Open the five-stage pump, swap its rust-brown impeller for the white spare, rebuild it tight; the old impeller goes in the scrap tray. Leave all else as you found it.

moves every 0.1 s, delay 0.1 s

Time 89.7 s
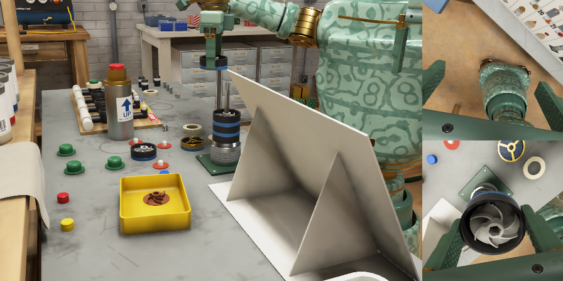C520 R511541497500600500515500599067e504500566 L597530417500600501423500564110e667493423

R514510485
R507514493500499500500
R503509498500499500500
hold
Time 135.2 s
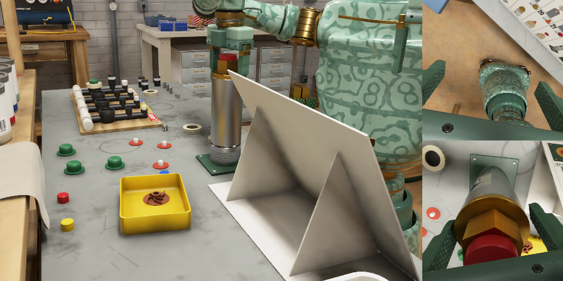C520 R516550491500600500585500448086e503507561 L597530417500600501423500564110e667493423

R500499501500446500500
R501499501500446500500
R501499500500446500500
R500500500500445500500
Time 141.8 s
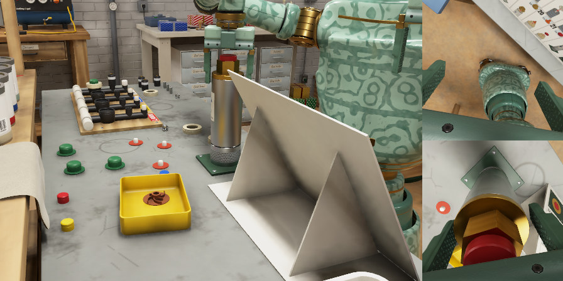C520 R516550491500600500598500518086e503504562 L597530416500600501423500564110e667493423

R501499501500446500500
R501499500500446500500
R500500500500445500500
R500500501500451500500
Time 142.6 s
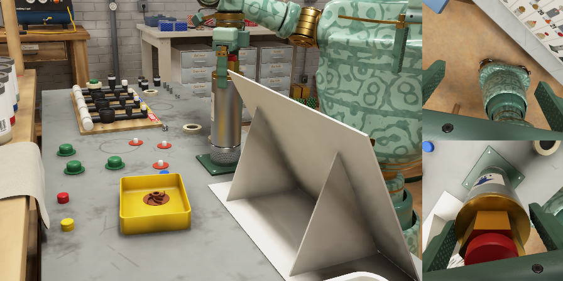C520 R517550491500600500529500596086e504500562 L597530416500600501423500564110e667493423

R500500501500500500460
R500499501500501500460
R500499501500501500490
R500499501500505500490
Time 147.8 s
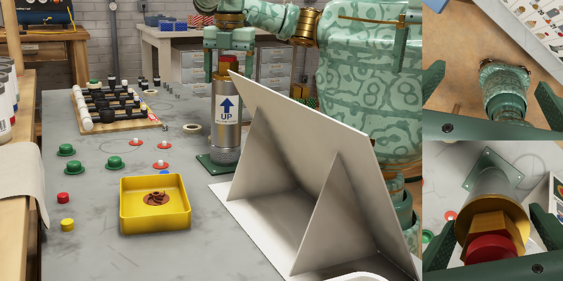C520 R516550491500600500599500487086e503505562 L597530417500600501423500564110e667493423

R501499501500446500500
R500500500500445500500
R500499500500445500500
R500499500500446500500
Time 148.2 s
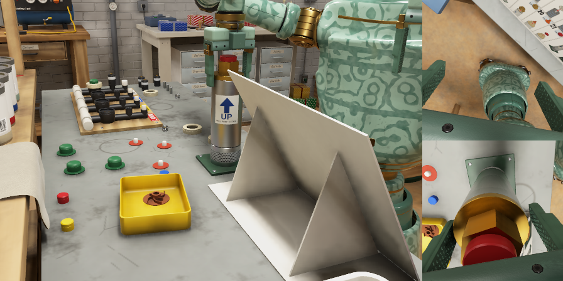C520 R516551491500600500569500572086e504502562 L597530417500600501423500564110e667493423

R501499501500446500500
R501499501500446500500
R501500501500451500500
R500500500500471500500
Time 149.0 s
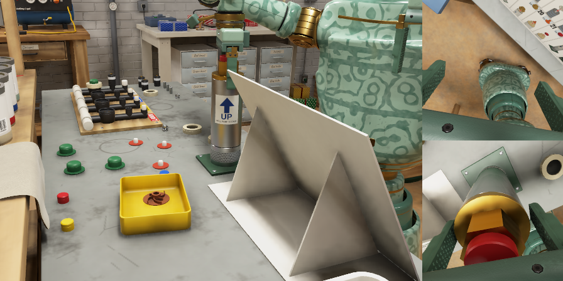C520 R517550491500600500489500599086e505500562 L597530417500600501423500564110e667493423

hold
R500500500
hold
R500500500
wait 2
R500500501500500500460
R500500501500500500460
R500499501500500500460
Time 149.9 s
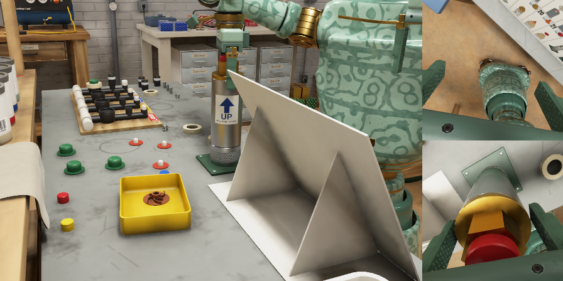C520 R516551491500600500489500599076e504500562 L597530417500600501423500564110e667493423

R501499500500500500490
R501499500500505500490
R501499500500525500490
R500499500500545500500
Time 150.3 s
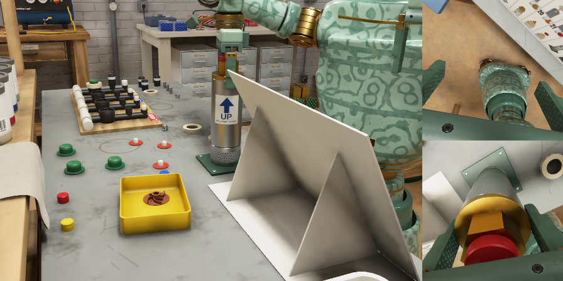C520 R516551491500600500506500600076e504500562 L597530417500600501423500564110e667493423

R500499500500552500500
R500499500500554500500
R501499500500554500500
R501499500500554500500
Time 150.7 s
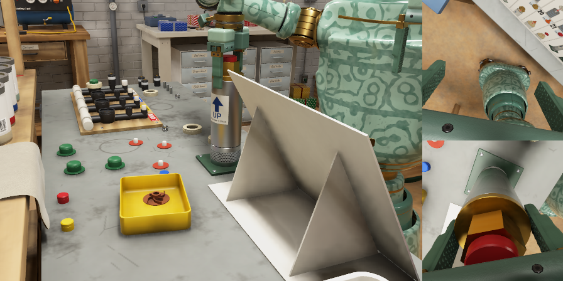C520 R516551491500600500577500564076e504503562 L597530417500600501423500564110e667493423

R501499500500554500500
R500499501500554500500
R500499500500554500500
R501499500500554500500
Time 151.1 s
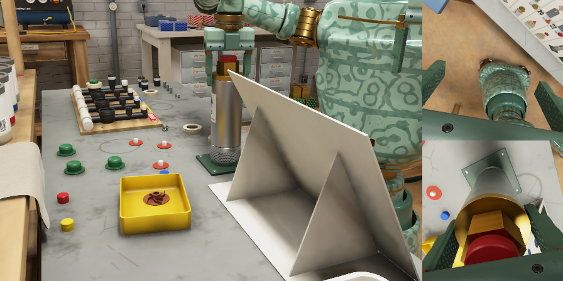C520 R516551491500600500600500496076e503505561 L597530416500600501423500564110e667493423

R501499500500554500500
R501499500500554500500
R501499500500553500500
R500499500500553500500
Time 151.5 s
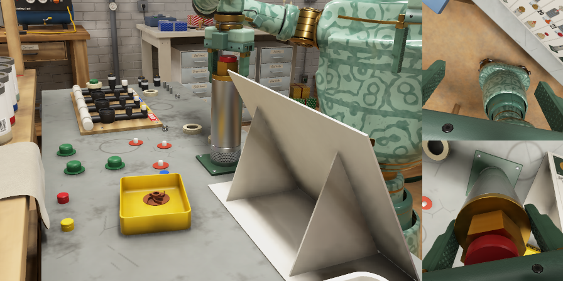C520 R516551491500600500564500423076e502508561 L597530417500600501423500564110e667493423

R500499500500554500500
R500499500500554500500
R500499500499554500500
R500499500499554500500
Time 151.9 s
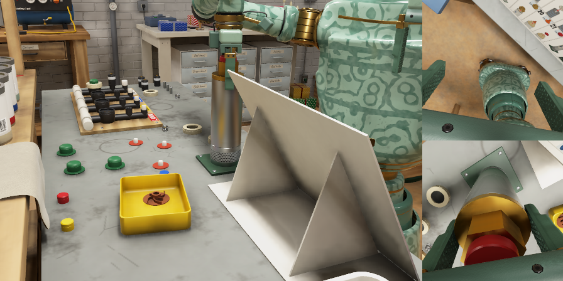C520 R516551491500600501487501401076e502512560 L597530417500600501423500564110e667493423

R500499500499554500500
R500499500499551500500
R500499500499541500500
R500499500499532500500
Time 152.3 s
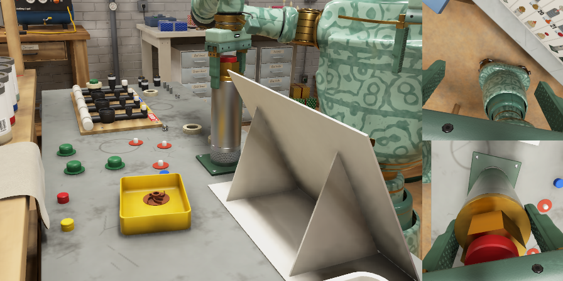C520 R516551491500600500417501444076e501516559 L597530417500600501423500564110e667493423

R500499500500528500500
R500499500500528500500
R500499500500528500500
R500499501500529500500
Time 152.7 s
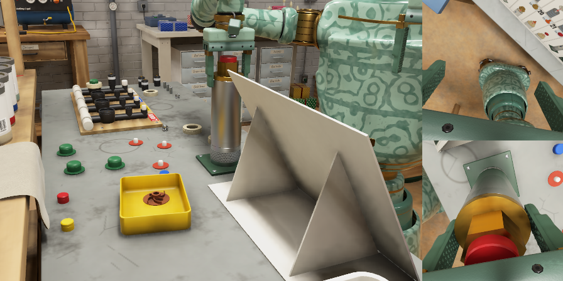C520 R516551491500600500402500480076e501518558 L597530417500600501423500564110e667493423

R500499501500531500500
R500499501500529500500
R500499500500520500500
hold
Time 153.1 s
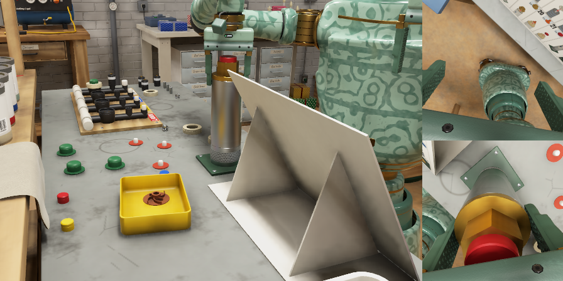C520 R516551491500600500401500513076e501520558 L597530417500600501423500564110e667493423

hold
R500499500500503500525
hold
hold
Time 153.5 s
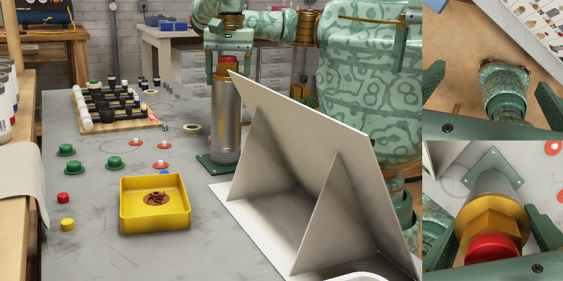C520 R516551491500600500401500515093e501520558 L597530417500600501423500564110e667493423

hold
R501500501500501500506
R501493501500499500500
R500483500500495500504
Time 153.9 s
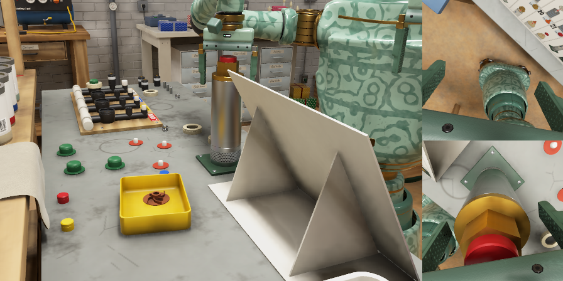C520 R516551491500600500401500517107e501519558 L597530417500600501423500564110e667494423

R500470500500490500500
R501459501500486500500
R502458502500487500500
R503465504500490500500
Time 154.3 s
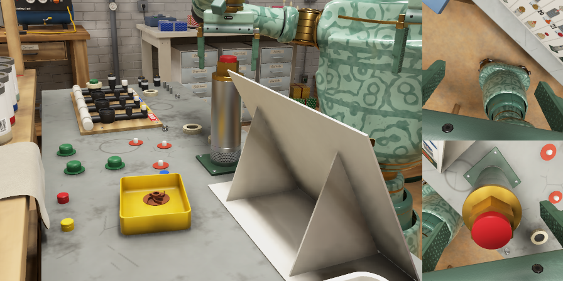C520 R516536491500600500400500501110e503507557 L597530416500600501423500564110e667493423

R507473510500490501500
R514479517500487500500e504480515
R519483524500485500500e502486519
R523487529500483500500
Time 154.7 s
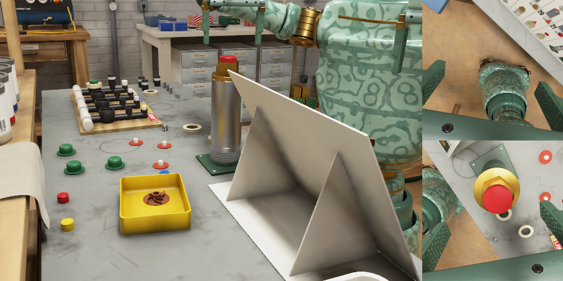C520 R521525497500600500402500482110e505499562 L597530416500600501423500564110e667494423

R525491533500484500500
R528493536500486500500
R526495533500490500500e501496523
R521498525501495499500
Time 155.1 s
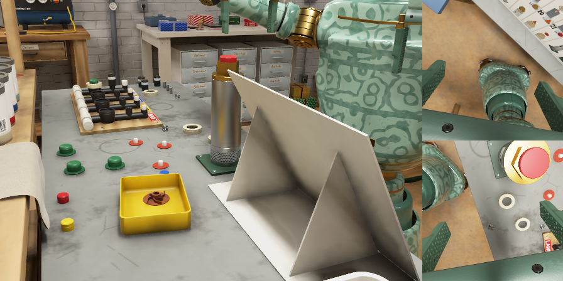C520 R532522511499600499408499460110e505498572 L597530417500600501423500564110e667494423

R513499515501498499500
R505500506
hold
hold
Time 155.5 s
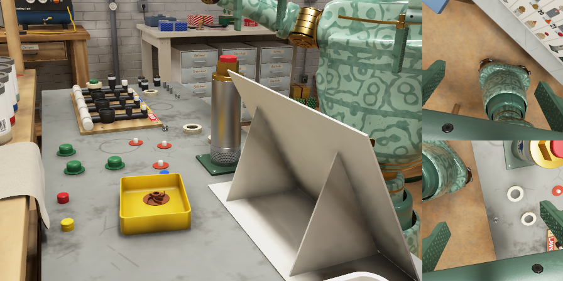C520 R536522517500600500409500458110e505498574 L597530416500600501423500564110e667494423

hold
hold
hold
hold
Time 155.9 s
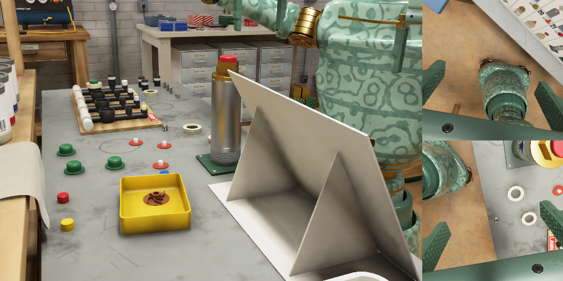C520 R536522517500600500409500458110e505498574 L597530417500600501423500564110e667494423

hold
hold
hold
hold
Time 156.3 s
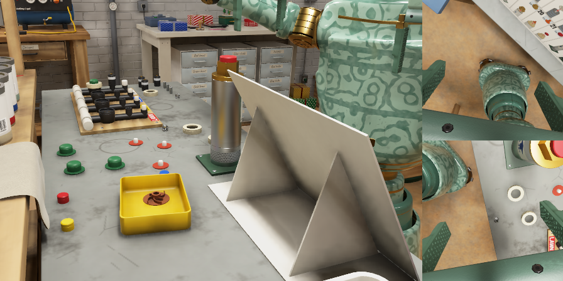C520 R536522517500600500409500458110e505498574 L597530417500600501423500564110e667494423

done
